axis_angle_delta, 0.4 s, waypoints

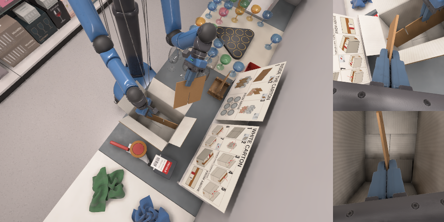R 627 71 216, 16 28 -95, 86 -52 -1, 6. L 573 260 449, 58 -34 -74, -81 -35 -47, 6. Base. Camera 908 56 1105, -30 12 -94, 16 98 7

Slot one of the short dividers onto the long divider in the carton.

right position: -0.7 0.8 -5.4; rotation: -0.08 0.02 -1.00 11.4; gripper: 0.0
left position: 6.7 -6.6 0.5; rotation: -0.01 0.94 -0.34 6.7; gripper: 0.0
base: 0.0 0.0 -0.1
